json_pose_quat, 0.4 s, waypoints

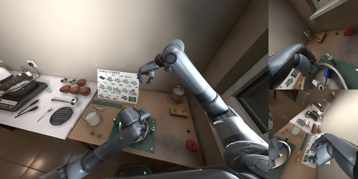R 529 -99 404, 0 0 -100, 43 90 0, 19, tips 17 29 124, 25 65 125, 6 65 125, -13 40 67. L 381 -89 195, 3 -4 -100, -64 76 -5, 13, tips 16 -33 123, 25 -61 125, 6 -63 124, -14 -42 56. Base. Head -4 46. Camera 131 -6 752, 69 -5 -72, -7 -100 0
{"right": {"position": [0.529, -0.099, 0.404], "rotation": [0.001, 0.218, 0.976, 0.001], "gripper": 0.019, "thumb": [0.017, 0.029, 0.124], "index": [0.025, 0.065, 0.125], "middle": [0.006, 0.065, 0.125], "ring": [-0.013, 0.040, 0.067]}, "left": {"position": [0.381, -0.089, 0.195], "rotation": [0.010, -0.342, 0.939, -0.024], "gripper": 0.013, "thumb": [0.016, -0.033, 0.123], "index": [0.025, -0.061, 0.125], "middle": [0.006, -0.063, 0.124], "ring": [-0.014, -0.042, 0.056]}, "base": [0.000, 0.000, 0.000], "head": [-0.072, 0.802]}

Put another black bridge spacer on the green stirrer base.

{"right": {"position": [0.528, -0.099, 0.404], "rotation": [0.001, 0.218, 0.976, 0.002], "thumb": [0.016, 0.029, 0.123]}, "left": {"position": [0.359, -0.149, 0.186], "rotation": [0.010, -0.342, 0.939, -0.027], "gripper": 0.001, "thumb": [0.018, -0.042, 0.121], "index": [0.025, -0.055, 0.123], "middle": [0.006, -0.058, 0.122], "ring": [-0.013, -0.042, 0.056]}}
